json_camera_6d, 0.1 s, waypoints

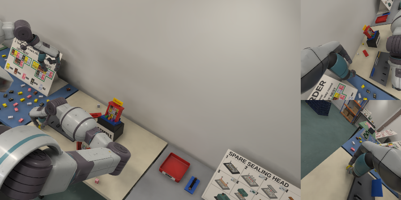R -636 144 1571, -20 66 72, -90 -41 13, 0, tips 21 43 153, 24 71 155, 9 55 83. L -550 -175 1512, -17 74 65, -94 8 -33, 16, tips 22 -32 153, 23 -84 155, 9 -54 93. Base. Camera 1274, 17 -74 -66
{"right": {"position": [-0.636, 0.144, 1.571], "rotation": [-0.382, 0.627, -0.678, -0.903, -0.410, 0.130], "gripper": 0.000, "thumb": [0.021, 0.043, 0.153], "index": [0.024, 0.071, 0.155], "middle": [0.009, 0.055, 0.083]}, "left": {"position": [-0.550, -0.175, 1.512], "rotation": [0.299, 0.669, -0.680, -0.939, 0.080, -0.333], "gripper": 0.016, "thumb": [0.022, -0.032, 0.153], "index": [0.023, -0.084, 0.155], "middle": [0.009, -0.054, 0.093]}, "base": [0.000, 0.000, 0.000]}

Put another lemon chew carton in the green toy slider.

{"right": {"position": [-0.635, 0.140, 1.567], "rotation": [-0.370, 0.635, -0.678, -0.908, -0.401, 0.120], "gripper": 0.000, "thumb": [0.022, 0.050, 0.151], "index": [0.025, 0.064, 0.153], "middle": [0.009, 0.055, 0.081]}, "left": {"position": [-0.550, -0.175, 1.512], "rotation": [0.299, 0.669, -0.680, -0.939, 0.080, -0.333], "gripper": 0.017, "thumb": [0.022, -0.032, 0.153], "index": [0.023, -0.084, 0.155], "middle": [0.009, -0.055, 0.092]}, "base": [0.000, 0.000, -0.001]}
